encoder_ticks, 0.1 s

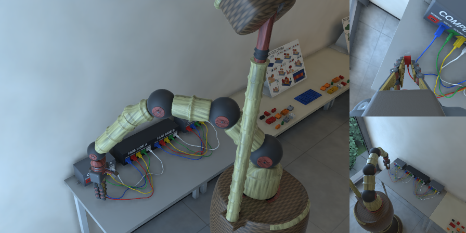R joints -42 49 31 62 0 38 6, 543 469 61, 1 0 -100, 60 -80 0, 19. Torso joints 344. Base. Camera -592 879 1423, 65 -46 -61, -57 -82 3
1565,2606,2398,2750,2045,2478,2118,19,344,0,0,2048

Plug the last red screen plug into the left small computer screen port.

1580,2639,2375,2711,2043,2503,2218,9,344,0,0,2048
